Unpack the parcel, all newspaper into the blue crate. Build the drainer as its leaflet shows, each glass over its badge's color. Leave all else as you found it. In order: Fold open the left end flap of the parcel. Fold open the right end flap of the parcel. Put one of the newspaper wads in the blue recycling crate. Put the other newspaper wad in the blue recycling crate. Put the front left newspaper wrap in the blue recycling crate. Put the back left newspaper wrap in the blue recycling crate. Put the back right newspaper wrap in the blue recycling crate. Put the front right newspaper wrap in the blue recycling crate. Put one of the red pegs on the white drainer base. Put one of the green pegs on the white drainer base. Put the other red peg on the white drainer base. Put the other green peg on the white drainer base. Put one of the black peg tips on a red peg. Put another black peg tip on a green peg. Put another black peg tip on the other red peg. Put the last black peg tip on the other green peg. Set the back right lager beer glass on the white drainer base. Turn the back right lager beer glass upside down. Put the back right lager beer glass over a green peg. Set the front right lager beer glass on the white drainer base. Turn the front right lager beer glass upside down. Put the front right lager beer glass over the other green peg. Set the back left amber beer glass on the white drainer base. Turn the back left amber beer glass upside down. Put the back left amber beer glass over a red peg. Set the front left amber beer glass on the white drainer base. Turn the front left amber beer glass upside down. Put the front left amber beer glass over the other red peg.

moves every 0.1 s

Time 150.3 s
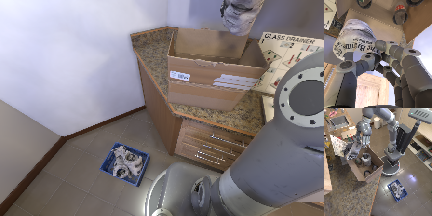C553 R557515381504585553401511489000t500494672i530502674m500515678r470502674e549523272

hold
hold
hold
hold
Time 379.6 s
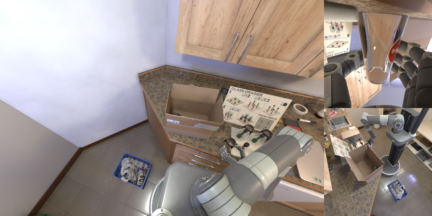C553 R617711326462500592408501462064t500457675i530549678m500545678r470542678e631620299

R500500500t500511499i500495500m500494500r500492499
Rt500504500i500498500m500498500r500497500
Rt500499500i500501500m500501500r500501500
Rt500498500i500502500m500502500r500502500
Rt500497500i500504500m500504500r500504500
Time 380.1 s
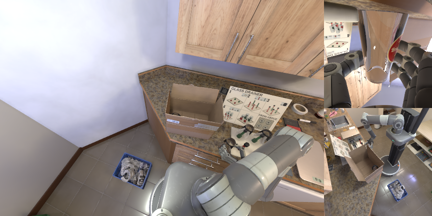C553 R617711326462500592408501462067t500456676i530550678m500546678r470543678e631620299

Rt500496500i500505500m500505500r500505500
Rt500487500i500510500m500510500r500512500
Ri500506500m500507500
Ri500502500m500504500
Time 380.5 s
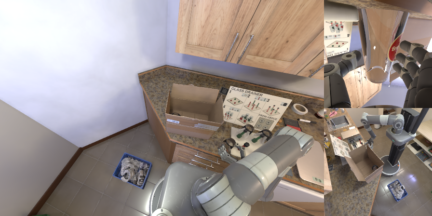C553 R617711326462500592408501462085t500447676i530558678m500555678r470553679e631620299

Ri500498500
R500499500498500500500e501494501
R500493500487500495500e485473524
R499487500476500490500e465451549
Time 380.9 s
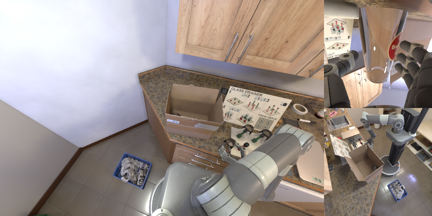C553 R616711326462509592408500462089t500443676i530556678m500555678r470556678e628615304

R497484502472500488500e451445556
R498485502472500488500e443448551
R500487501472500489500e437453545
R499489502473500489500e433458538
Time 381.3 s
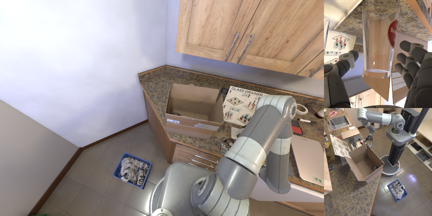C553 R616705326467552579408500462089t500442676i530556678m500555678r470556678e605593325

R498490504474500489500e430460531
R498491504474500490500e428464523
R499492503474500490500t500501500m500499500e426468517
R499494504474500489500t500505500i500495500m500495500r500495500e426472511
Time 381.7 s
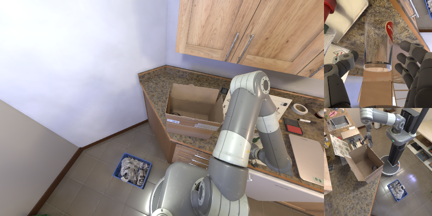C553 R616702327478582553408500461089t500442676i530556678m500555678r470556678e576577335

R498496505473500488500e427477506
R498497505472500488500t500505500i500495500m500495500e430484502
R498498505472500488500t500502500i500499500m500499500r500499500e434495502
R499499505473500488500t500505500i500498500m500497500r500498500e435513506
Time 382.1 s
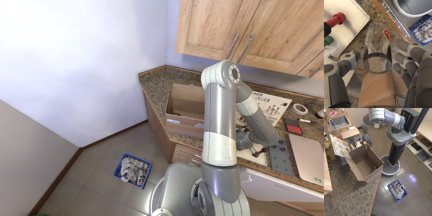C553 R615702328493599516408499461080t500447676i530551678m500550678r470551678e547570336

R500499504483500491500t500505500i500495500m500495500r500495500
R500500503493500496500t500505500
Rt500505500i500495500m500495500r500495500
Rt500505500i500495500m500495500r500495500
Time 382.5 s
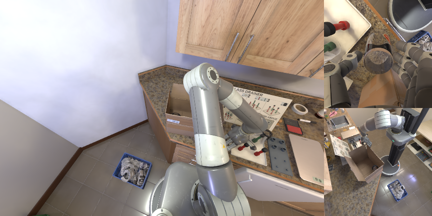C553 R615701328500600500408501461070t500452676i530547678m500546678r470547678e535575338

Rt500505500i500495500m500495500r500495500
R499500500t500505500i500495500m500495500r500495500
Rt500505500i500495500m500495500r500495500
Rt500505500i500495500m500499500r500495500
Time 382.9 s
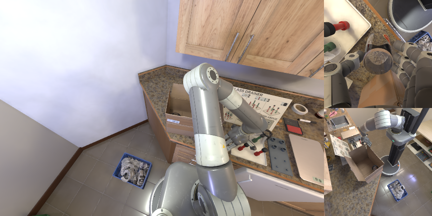C553 R615701328501600500408501461061t500457676i530541678m500542678r470541678e535575338

Rt500499500i500495500r500495500
Rt500499500i500495500r500494500
Ri500495500r500494500
Ri500495500r500494500
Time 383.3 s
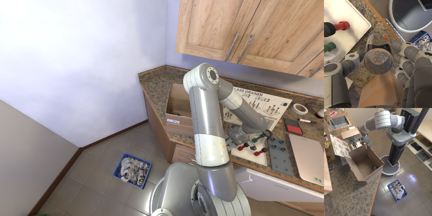C553 R615701328501600500408500461062t500457676i530536678m500542678r470535679e535575338

Ri500495500r500494500
Ri500495500r500494500
Ri500495500r500494500
Ri500495500r500499500
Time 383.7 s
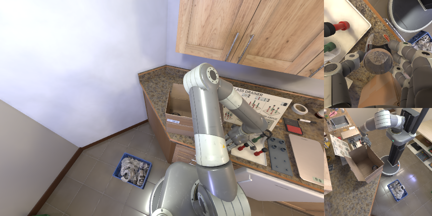C553 R615701328500600500408500461062t500456676i530529678m500542678r470529679e535575338

Ri500495500
Ri500494500r500500499
Rt500505499i500498499m500497499r500495498
Rt500511498i500496498m500494499r500492498
Rt500516497i500494498m500492499r500490498
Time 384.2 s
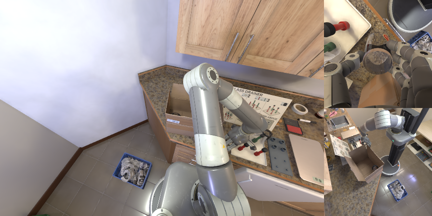C553 R615701328501600500408500461059t500458676i530527678m500541678r470527678e535575338

Ri500493498r500492498
Rt500515497i500492498m500492499r500492498
Rt500515497
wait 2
R500477500
R500454500
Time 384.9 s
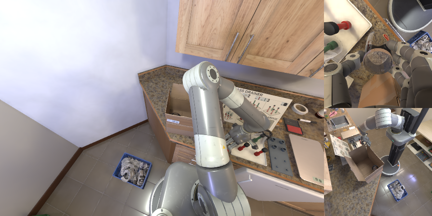C553 R615695328501600500408501461058t500458676i530526678m500540678r470527678e534572336

R499445499
R500446499
R503449500
R508453500500499500500
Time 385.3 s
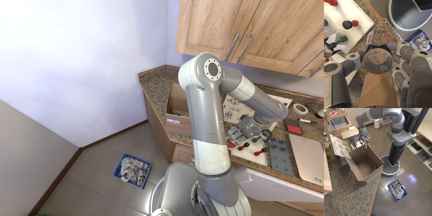C553 R616672328501600500408501461058t500459676i530526678m500540678r470527678e528558326

R521467496500496500500
R535482494499494501500
R547492493499492501500
R551497492500491500500
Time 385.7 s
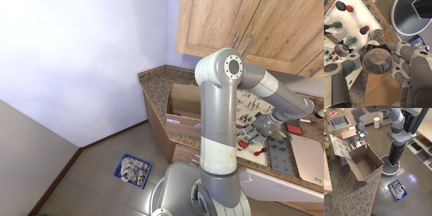C553 R632665325500600500413500451058t500459676i530526678m500540678r470527678e539554324

R551499490500491500500
R550499490500491499500
R551499491501491499500
R551499491501491499500
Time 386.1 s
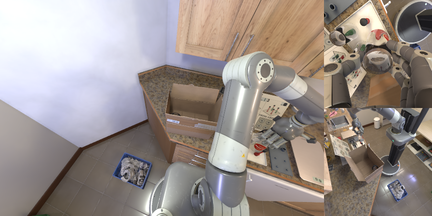C553 R655665321500600500420500440058t500459676i530526678m500540678r470527678e562557325

R551499491501492499500
R546502492501492499500
R532513494500494499500
R517524497
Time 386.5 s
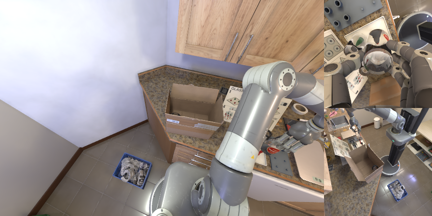C553 R672670318499600500427499432058t500459676i530526678m500540678r470527678e579563324

R505532500
R500535501
R498537501
R499537500
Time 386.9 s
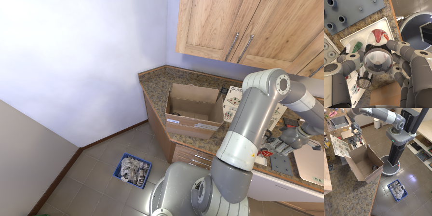C553 R673686318500600500427500432058t500459676i530526678m500540678r470527678e585571328

R499534500
R499530500
R499524500
R499517500
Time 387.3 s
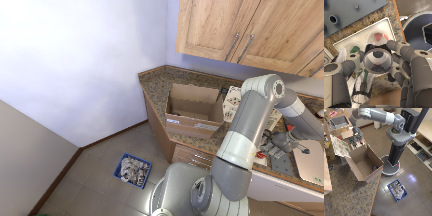C553 R673699318500600500427500432058t500459676i530526678m500540678r470527678e588579330

R499508499
hold
R499499500
hold
R500500500t500511498i500494498m500494499r500495499
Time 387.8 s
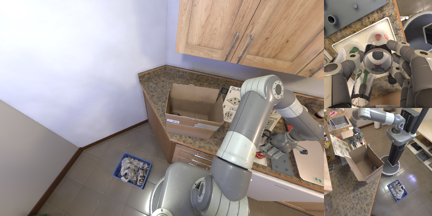C553 R673700318500600500427500432059t500458676i530526678m500540678r470527678e589580330

Rt500504500i500498500m500498500r500498500
Rt500499500i500501500m500501500r500501500
Rt500498500i500502500m500502500r500502500
Rt500497500i500504500m500503500r500504500
Rt500496500i500505500m500504500r500505500
Rt500488500i500520500m500511500r500520500
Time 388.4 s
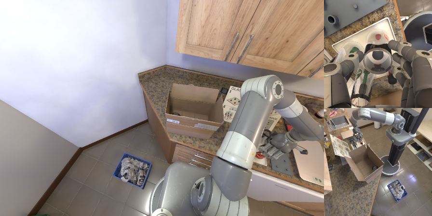C553 R673700318500600500427500432066t500454676i530531678m500544678r470532678e589580330

Rt500491500i500519500m500508500
Rt500495500m500503500
Rt500501500i500506500
R500496500m500498500
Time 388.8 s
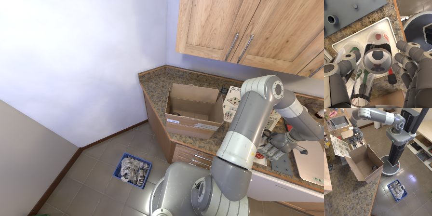C553 R673700318500600500427500432078t500448676i530548678m500550678r470548678e589580330

R500477500
R500456500500498500500
R499446500501493499500
R499445500502488499500
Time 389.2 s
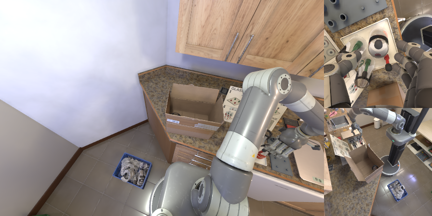C553 R673681319502600501432502427076t500449676i530549678m500549678r470549678e585570327

R500446500503482499500
R499448500503478499500t500504500i500496500m500496500r500496500
R493453504503477498500t500512500i500488500m500488500r500488500
R486459510503477498500t500512500m500488500r500488500
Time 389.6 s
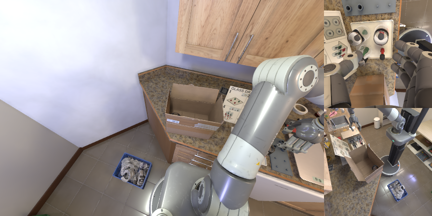C553 R671659320504600507459508409064t500455676i530542679m500543678r470542678e578553316

R478467517502477499500t500512500i500488500m500488500r500488500
R473473522500477501500t500501500i500499500m500499500r500499500
R468478527499478501500t500505499i500497499m500497499r500497500
R464482530500478501500t500504500i500496500m500496500r500497500
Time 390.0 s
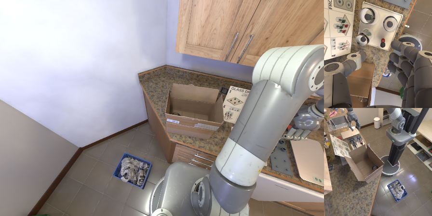C553 R658647330501600509493509401051t500462676i530536678m500536678r470536678e568542308

R461486532500477501500t500506500i500494500r500495500
R460488532500477500500m500495500r500495500
R459491533500477501500t500505499i500497500
R459492534500477501500t500502500i500499500
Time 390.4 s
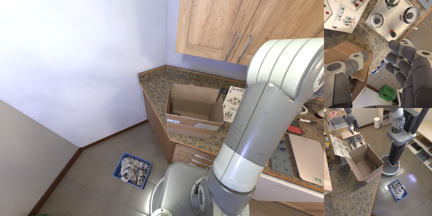C553 R640642344498600509529509405040t500467676i530531678m500531678r470531678e559536302

R459494534500477501500
R459495533500477500500
R458497532500478500500
R456498531500478501500
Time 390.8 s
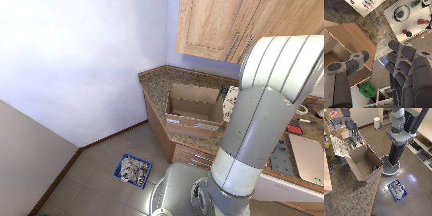C553 R621641359495600507560509420040t500468676i530531678m500531678r470530678e552534299

R455499528500477501500
R454500524500477501500
R452501519500477500500
R451501516500477500500
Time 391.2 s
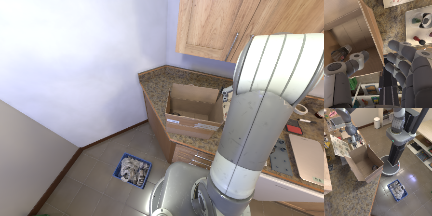C553 R600641369493600505584508447040t500468676i530531678m500531678r470530678e547532297

R449500512500477501500
R448501510500478501500
R447502508500478501500
R447502508500477501500
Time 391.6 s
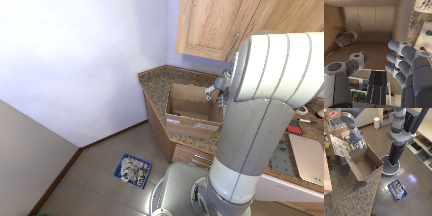C553 R577641373491600502597509479040t500468676i530531678m500531678r470530678e542530293

R447501508500477500500e487498496
R447502508500478500500e486499498
R448503508500477501500e488501500
R450504508500477501500
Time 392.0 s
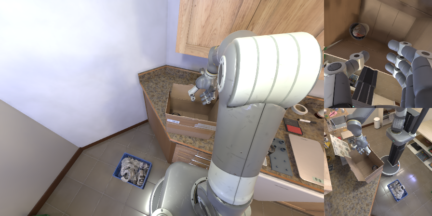C553 R553642376491600499598509515040t500468676i530531678m500531678r470530678e537530291

R455509507500478500500
R460516505500479500500
R468524503500486501500
R476532502500494501500
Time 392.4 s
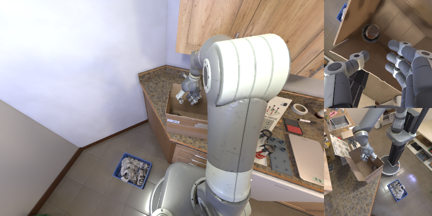C553 R537651378492600496591509540040t500468676i530531678m500531678r470530678e532532295

R485541501
R491547500
R495551499
R498549498
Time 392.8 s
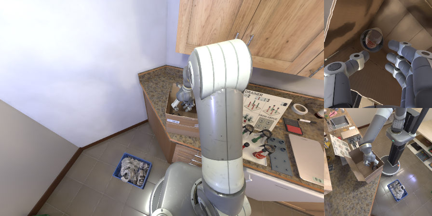C553 R533672378492600496591509540040t500468676i530531678m500531678r470530678e528539305

R500530499
R501510499
hold
hold
